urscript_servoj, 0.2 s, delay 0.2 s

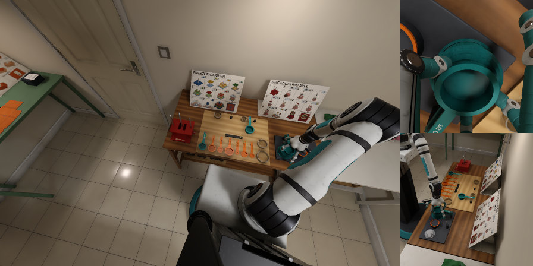R joints 32 57 94 -1 30 -107, 524 -291 77, -1 0 -100, 24 97 -1, 67, tips 0 -42 146, 94 -31 143, 25 34 147, -24 33 146, -93 -30 143. Torso joints 886. Base. Camera 4 205 964, 45 15 -88, 31 -95 0
servoj([0.5565, 0.9936, 1.6380, -0.0190, 0.5185, -1.8645])
rq_move(147)
set_thumb([0.000, -0.042, 0.146])
set_index([0.094, -0.031, 0.143])
set_middle([0.025, 0.034, 0.147])
set_ring([-0.024, 0.033, 0.146])
set_little([-0.093, -0.030, 0.143])
set_torso([0.886])
set_base([0.000, 0.000, 0.0000])

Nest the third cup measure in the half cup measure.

servoj([0.5562, 0.9947, 1.6375, -0.0213, 0.5185, -1.8620])
rq_move(135)
set_thumb([0.000, -0.046, 0.146])
set_index([0.093, -0.031, 0.143])
set_middle([0.027, 0.038, 0.147])
set_ring([-0.026, 0.038, 0.147])
